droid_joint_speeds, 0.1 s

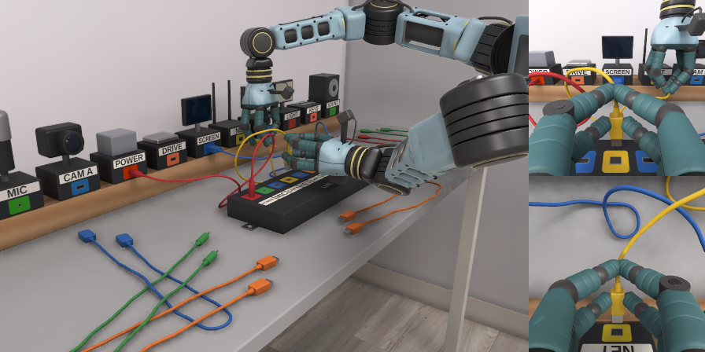R joints 110 47 -122 69 112 -81 -33, 555 -358 76, -5 4 -100, 66 75 0, 0, tips 19 -3 130, 19 6 131, -19 12 131, -19 -11 131. L joints 85 9 -118 100 -33 -59 -146, 510 -164 111, 74 -68 3, -68 -74 -1, 0, tips 18 2 130, 19 -6 131, -19 -12 130, -19 12 130. Torso joints 579. Base. Camera 638 779 369, -7 -94 -32, -100 8 0

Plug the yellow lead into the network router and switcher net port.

[-0.10, -0.10, 0.04, -0.31, 0.10, -0.07, -0.19, 1.00, 0.000, 0.000, 0.000, 0.000, 0.000, 0.000, 0.000, 0.000, 0.000, 0.000, 0.000, 0.000, -0.05, -0.01, -0.02, -0.01, -0.01, -0.06, -0.01, 1.00, 0.000, 0.000, 0.000, 0.000, 0.000, 0.000, 0.000, 0.000, 0.000, 0.000, 0.000, 0.000, 0.000, 0.000, 0.000, 0.00]
